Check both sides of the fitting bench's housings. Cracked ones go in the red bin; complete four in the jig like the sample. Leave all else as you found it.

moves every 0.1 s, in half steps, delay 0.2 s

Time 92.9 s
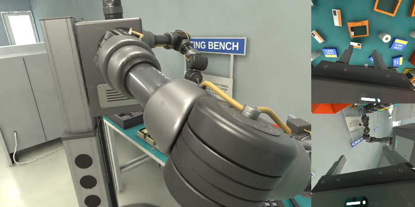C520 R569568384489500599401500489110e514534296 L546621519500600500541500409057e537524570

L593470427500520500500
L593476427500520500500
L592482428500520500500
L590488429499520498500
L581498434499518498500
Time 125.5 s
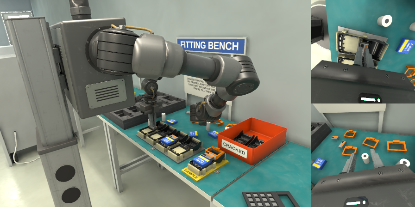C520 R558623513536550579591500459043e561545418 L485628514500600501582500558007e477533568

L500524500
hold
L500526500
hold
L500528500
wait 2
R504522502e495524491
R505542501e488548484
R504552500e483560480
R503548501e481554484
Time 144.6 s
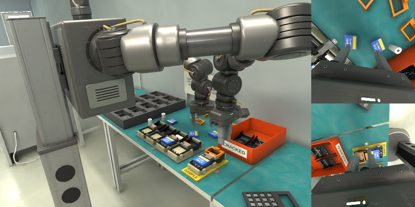C520 R553606423500600501419500441025e568511370 L551625500506598517594500465078e505524519

L560512578509560492500e487532541
L561512577509560492500e485526537
L559512574506556491500e488518533
L557510566506552491500e488518526
L542508549505540492500
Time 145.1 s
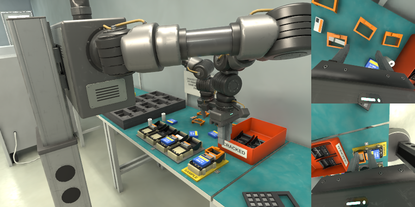C520 R553606423500600501419500441025e568512370 L567628521521596518563500422078e502531527

L527506528501526495500
L514502515501514497500
L507502507501506497500
hold
hold
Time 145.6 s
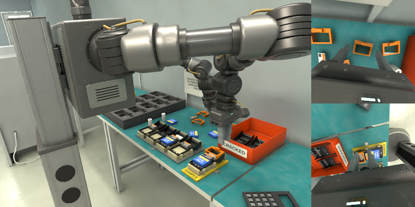C520 R553606423500600501419500441025e568512370 L574629529529595514544500410078e501533529

L500500500500500500500
hold
hold
L499510498
L499522498
L497528499500502500500
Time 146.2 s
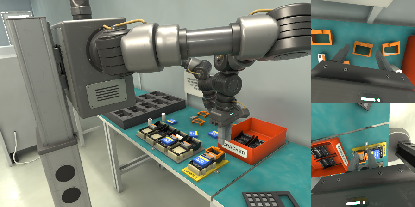C520 R553606423500600501420500441025e568512370 L574630529529595514544500410078e501534529

L500526500
L500520500
L499512498500500500473
L500506500
L500504500
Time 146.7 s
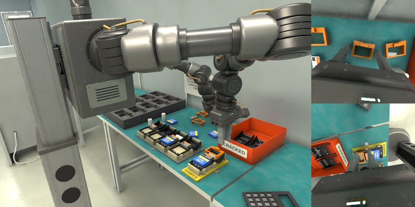C520 R553606423500600501420500441025e568512370 L574636529529595514543500410074e501539526

hold
hold
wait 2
R501500513500492500540 L497484499
R504502530500484500540 L489466493500498500500
R507504557500470500540 L462452472498496501500e492456556
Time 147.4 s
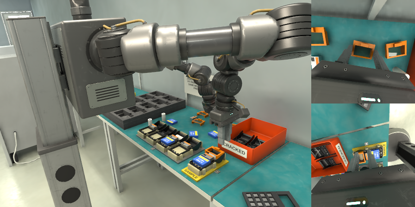C520 R553606424500600501421500439025e569512371 L574635528529595514543500410061e501538527

R509506579500456500534 L429450445499494503500e482458567
R511506594500448500500 L408454430499492503500e486462553
R511508599500446500500 L398464422499492503500
R513510598502444499500 L396472418498490504500e497480514
R513512598502444499500 L395476416498490504500e506480491
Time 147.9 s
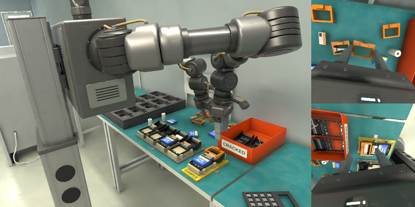C520 R556608445499600500450499414068e570512392 L556623515528595515548500412061e498528541

R513514598501444497500 L393482418499490505500e513480476
R511516599501444497500 L393488418498490504500e520476452
R512518600502444499500 L394496419498492504500e525472440
R513522598500444500500 L401504427500492504500e528472427
R513526595502446499500 L430514447500494504500e520490436
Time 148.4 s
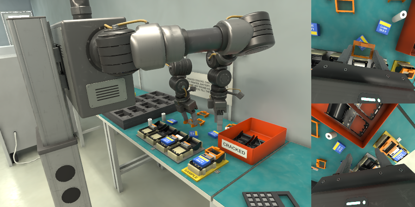C520 R559612471499600500500500400068e566514418 L528619493525596515555499417061e501522533

R513534595502448499500 L460522468499496503500e510508463
R513550586502452499500 L481520488
R509562572502460499500 L493512497
R505554539501478497500 L500506500
R502544511
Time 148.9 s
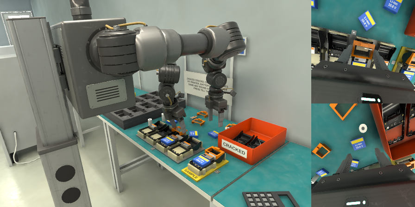C520 R562623494499600500543501410068e554522441 L518623486523596516558500419061e504522524

R501528497
R501516497
R500506500
hold
hold
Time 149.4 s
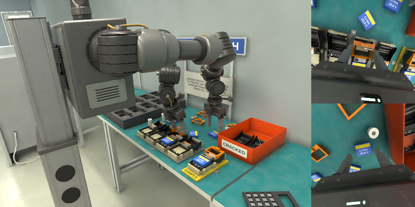C520 R562630496500600500546500411068e551527444 L518623485522596516558500419061e504523524

hold
hold
hold
L498504501
L501508502
L501510502
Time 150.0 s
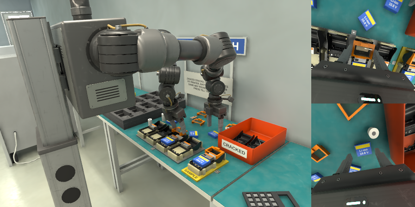C520 R562630496500600500546500411068e551527444 L518623485523596516558500419061e504523524

L500510500
L500510500
L500510500
L499510498
L499510498
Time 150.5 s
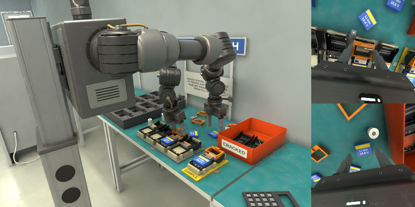C520 R562630496500600500546500411068e552527444 L518626486522596516558500419061e504525524

L500510500
L500510500
L500512500
L499516498
L499520498
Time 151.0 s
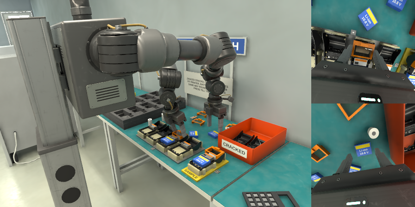C520 R562630495500600500546500411068e552527444 L518628486522596516558500419061e503527524

L499524498
hold
L503502501498500501500
L500500500
hold
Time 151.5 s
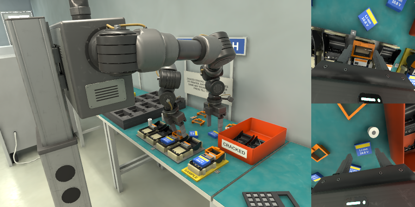C520 R562630495500600500546500411068e551527444 L518628486524596517558500419061e503527524

hold
hold
hold
R500514500 L497502499499500503510
R499526498 L497502499499500503508
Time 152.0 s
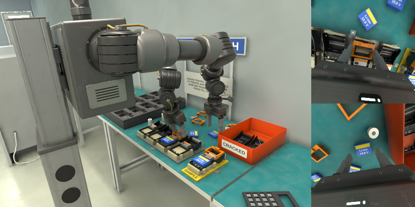C520 R562630495500600500546500411068e552527444 L518628486523596516558500418061e503527524

R499530498
R500526500
R498520501
R500512500500500500476
R500508500
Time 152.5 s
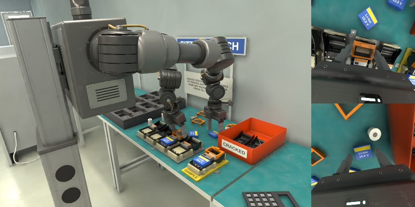C520 R562636495500600500546500411068e550532445 L518628486522596516558500418069e503527524

R500504500
hold
hold
hold
hold
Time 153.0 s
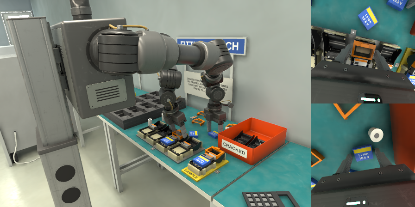C520 R562637495500600500546500411066e549533446 L518628486522596516558500419069e503527524

hold
hold
R498482501 L500484500
R495462496 L498466501
R476438480500498500500 L489442513498500504500
R449428459500496500500 L478428532494500509500
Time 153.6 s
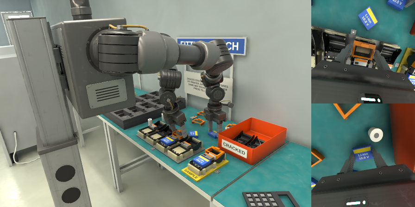C520 R562635495500600500546500411052e551530444 L518626486522596516558500418069e504524525

R427434442500494500500 L464426557489500513500
R411450428498492501500e533454447 L452440574486500520500
R403466421498490501500e525466457 L445456583484500524500
R401478418498490501500 L446470580485500521500
R399492416498492501500 L458482558489500516500
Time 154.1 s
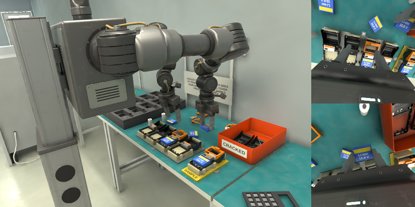C520 R546620482501600500550500413052e560517431 L510609498511599508558500418069e494511549

R399500416498492501500 L475490536493500511500
R403516418499492503500 L488496519
R417528429499492503500e493532511 L495498510498500504500
R445536456
R474536481 L498500501
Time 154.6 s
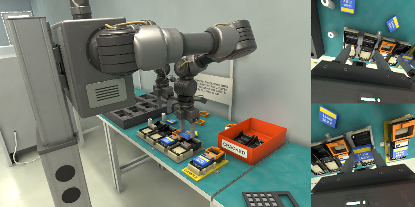C520 R520620461500600500557500418052e561521429 L502606510500600500558500418069e485509562

R494526494
R501514497
R500504500 L500500500
hold
hold
